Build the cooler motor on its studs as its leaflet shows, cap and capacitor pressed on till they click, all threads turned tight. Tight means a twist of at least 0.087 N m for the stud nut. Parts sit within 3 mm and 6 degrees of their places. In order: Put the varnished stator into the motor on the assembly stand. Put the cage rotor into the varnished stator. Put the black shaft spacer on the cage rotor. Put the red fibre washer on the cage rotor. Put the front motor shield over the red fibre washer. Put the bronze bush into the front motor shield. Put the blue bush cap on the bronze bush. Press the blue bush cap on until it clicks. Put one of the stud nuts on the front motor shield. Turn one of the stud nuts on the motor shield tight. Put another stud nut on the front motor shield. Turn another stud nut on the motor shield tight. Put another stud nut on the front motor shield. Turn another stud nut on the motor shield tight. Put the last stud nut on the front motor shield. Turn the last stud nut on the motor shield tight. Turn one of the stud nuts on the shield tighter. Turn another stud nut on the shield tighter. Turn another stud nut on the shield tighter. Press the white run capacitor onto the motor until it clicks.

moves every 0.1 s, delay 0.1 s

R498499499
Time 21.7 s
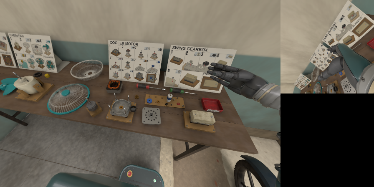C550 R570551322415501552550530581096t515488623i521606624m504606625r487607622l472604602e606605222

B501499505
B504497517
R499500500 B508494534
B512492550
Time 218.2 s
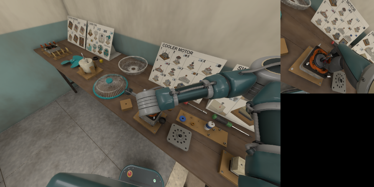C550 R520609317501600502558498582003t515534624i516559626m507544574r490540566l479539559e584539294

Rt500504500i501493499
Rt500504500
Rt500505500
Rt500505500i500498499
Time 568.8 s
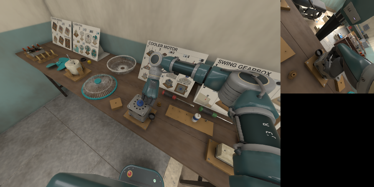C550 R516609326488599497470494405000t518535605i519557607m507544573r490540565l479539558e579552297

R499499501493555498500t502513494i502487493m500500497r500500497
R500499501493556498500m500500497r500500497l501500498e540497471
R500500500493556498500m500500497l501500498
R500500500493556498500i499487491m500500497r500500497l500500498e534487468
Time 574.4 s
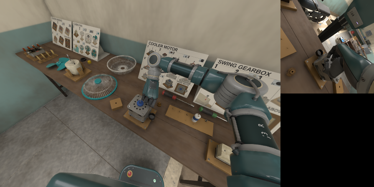C550 R516609326485599497501497400006t517532606i518563608m506544574r490540566l479540559e578555297

R499499499505467499500
hold
hold
hold
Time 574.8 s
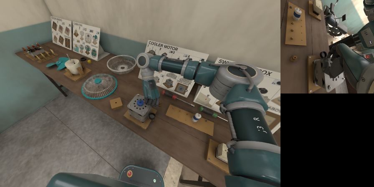C550 R516608326487599497539502408006t517532606i518563608m506544574r490540566l479540559e571548300

R499500500
hold
Rt500505500i500495500
hold
R499500499500503500500i500495500
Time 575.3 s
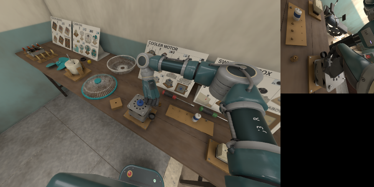C550 R516608326487599497539502408003t517534606i518560608m506544574r490540566l479540559e571548300

R499500499499506500500t500497500i500495500
R500500499497519499500t500497500i501495500
R499500500495537499500t501503498i501496497m500500499r500500499e517507494
R499500501494550498500t501509495i502492494m500500497r500500497l500500498
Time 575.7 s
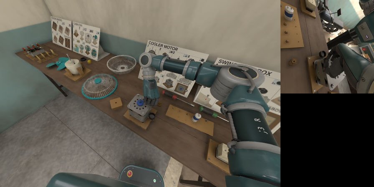C550 R516608326487599497519500402002t517532606i519556609m506544574r490540566l479540559e572549300

R500500501493555498500t502514493i502489492e532507485
R500499501493556498500t501512494i502488492m500500497r500500497l501500497
R501499501493556498500t502513494i502486491m500500497r500500497e540501476
R501499500493556499500m500500497l501501498
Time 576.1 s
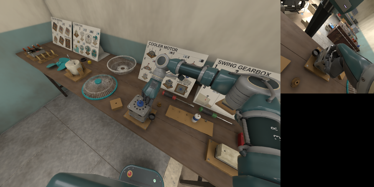C550 R516610327488599498443491418000t516536605i521556608m506544570r490540562l479540556e585553294

R500499500493556499500m500500497r500500497l500500498e540496469
R500498501493555499500t504510495i503487493m500500497l500500498
R501498501493555498500m500500497r500501497l500500498e531480469
R501498500494551499500
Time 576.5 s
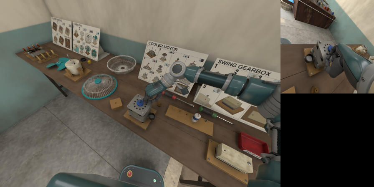C550 R516610327488599497402488486000t517537605i519556608m506544566r490540559l479540554e601551282

R501499500495542499500i503487491m500501497r500501498l500501498e511468483
R501500500496535499500
R501500500497531499500
R501499499498523499500i503488492r500501499l500501499
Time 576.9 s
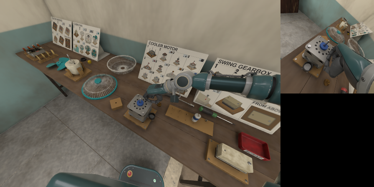C550 R517609327488599497411490545000t518537605i519555607m506545563r490541557l478541552e606537274

R500499498498516499500e484461502
R500500499499512499500e478459504
R500500500500512499500t501511494r500502499
R500500497498511499500e471463504
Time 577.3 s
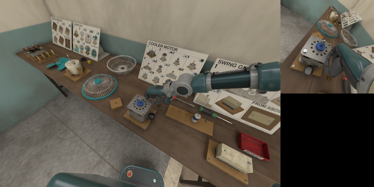C550 R517609327487599497425492565000t518537605i519555607m506545563r490542556l478542551e599520275

R499500496497510499500
R500500497498510499500e522526496
R501499498499511499500t502509495i502489493
R501499498500511499500t503511494i503488493e517525497
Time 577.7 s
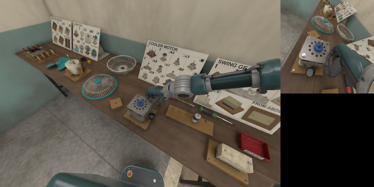C550 R517609327487599496436494576000t517537605i519556607m506545563r490543556l478542551e596516275

R500500497499516498500i502487492e516530499
R500500497496529498500e511534504
R500500498494541498500
R500499497494549498500e481509522
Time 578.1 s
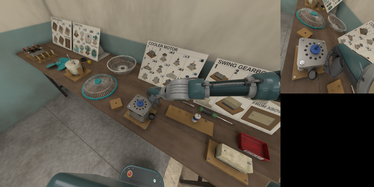C550 R517609327487599496465499594000t517537605i519556608m506545563r490543556l478542551e603529275

R499499497494554497500
R499499497493555497500e459497533
R499499497493553497500
R499499497495535497500
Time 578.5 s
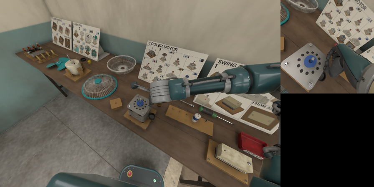C550 R517609326486599497541509591000t518536606i520555607m506545563r490543556l478542551e592531286

R498499498498514498500
R499499498t502510494i501489494
Rt502511494
Rt502509495
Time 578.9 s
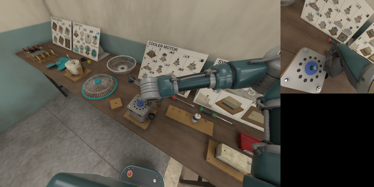C550 R517609326487599497560510579000t518536606i523555608m506545563r490543556l478542551e584531291

R497500499500496500500t501504498i497496497
R498500500501490500500t500499500i496501499
R499500500503473501500t501498500i497502500e522499485
R500500499506456502500t501498500i499502500
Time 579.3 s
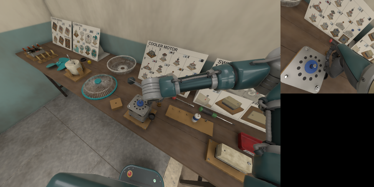C550 R517609326488599497551509586000t516535606i521556607m506545563r490543556l478542551e585531291

R500500499507447503500t501498500i500502500e543504467
R499500499507445503500t500496500i499503500
R498500500507448502500t500498500e528497472
R498500500507453502500i499502499
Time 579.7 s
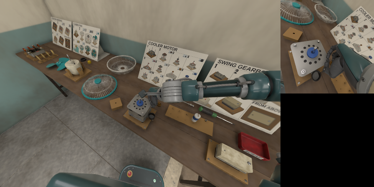C550 R517609327488599496477501597006t517532606i521560608m506545563r490543556l478542551e600532279

R498499500506460502500t500501500e500475490
R499499500504470502500i499500500
R500499501503479502500m500500501
R499500502503483502500i499501500m500499505r500499502l500500503e501502499
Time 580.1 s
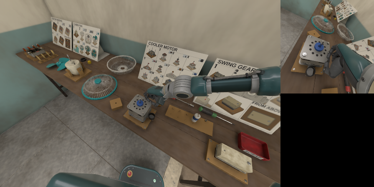C550 R517609327488599496431494573006t518532606i519561607m506545563r490543556l478542551e601523275

R499499501503482501500i499501500m500500506r500498506l501498505
R498499499503481500500t500499500m500500506r500498504l501497505e519541497
R498499499503479501500m500500506r500498506l501498504e517550498
R498500499504471501500m500499505r500499505l500500503e514559499
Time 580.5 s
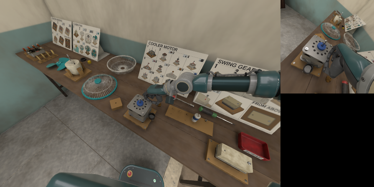C550 R517609327488599497415491552006t517532606i518562607m506544570r490541561l479539556e604530274

R498499499505464502500m500500502l500500502e505563504
R499499500506458502500m500500502l500500502
R499500500507451502500m500500501r500500501
R497499499508446502500
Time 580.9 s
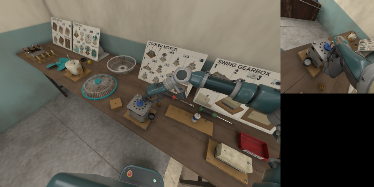C550 R517609327488599497401488499006t517531606i518562607m506544574r490540565l478539559e606553276

R497499498508444502500e464509533
R497499499508444501500
R498499499508444501500e457496532
R498500498508444501500e458489528
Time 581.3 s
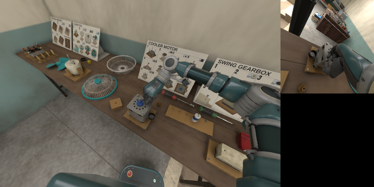C550 R516609327486599498433489426006t517531606i518562607m506543574r490540566l478539559e592558288

R498500498508444500500
R498500498508444500500e463485519
R499500498509444500500e468477515
R500499499507455500500
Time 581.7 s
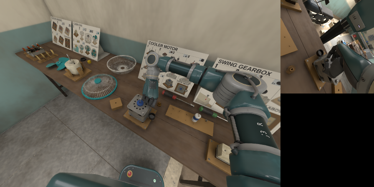C550 R516608326485599497509498400006t517531606i518562607m506543574r490540566l478539559e577554298

R500499500504476499500
Re494494502
hold
R499499499
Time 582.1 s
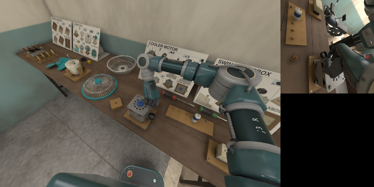C550 R516608326487599497539502408006t517531606i518562607m506543574r490540566l478539559e571549300

hold
Rt500505500i500496500
hold
R499500500500502500500i500495500
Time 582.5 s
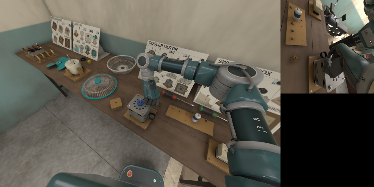C550 R516608326487599497539503408004t517533606i518560608m506543574r490540566l478539559e571548300

R499500499499506500500t500498500i500495500
R499500499498517499500i500498500
R499500500496536498500t501503498i501497498m500500499
R499500501494550498500t501509496i501493495m500500497r500500497l501500497e525508490
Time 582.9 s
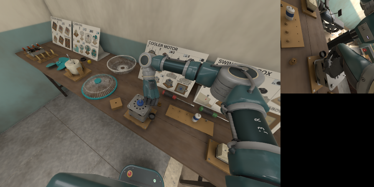C550 R516608326487599498521500402003t517532606i518557608m506543574r490540566l478539559e572549300

R500500501492555499500t501510495i502492495
R500499501492555499500t501509495i502491494m500500497r500500497e537504480
R500499500493555498500t502510495i502489494m500500497r500500497l501500498
R500499500493555498500i502489493m500500497l501500498e540499473
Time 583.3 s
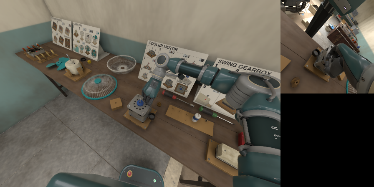C550 R516609327488599497445491417000t517536605i519557607m506544570r490540563l479539556e584552294

R500499500493556499500t503512494i503487493m500500497r500500497l500500498
R501500500493556498500m500500497r500500497l500500498e536490468
R501500500493555498500
R501500500493551499500i503486492m500500497r499501498l500501498e523476474
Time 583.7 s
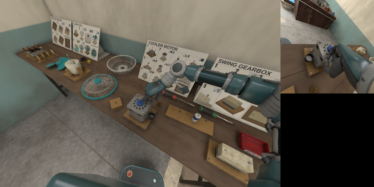C550 R516608327488599497402488485000t517536605i518557608m506544567r491540559l479539554e600550282

R501501499495542499500
R500501499496535499500
R500501499496531499500m500501498r500501499l500501499e495459495
R500501498497525499500e485452500
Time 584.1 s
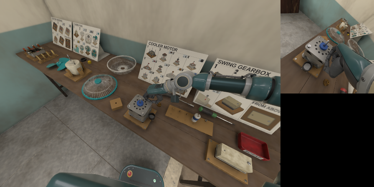C550 R517609328487599497411490544000t517536605i518557608m506544564r490541558l479540552e606539274

R500502498498518499500
R500502498498515499500r500501499l500501499
R500502497498514499500e477465504
R500502497498514498500
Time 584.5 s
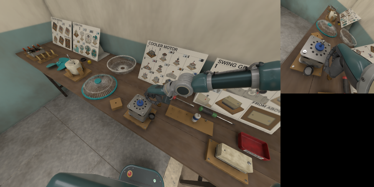C550 R517609328487599497426492567000t518536606i518557608m506545563r490542556l478542551e599519275

R500502497498514499500
R500502497498514499500
R499502497497518499500e517532500
R499502496495529498500
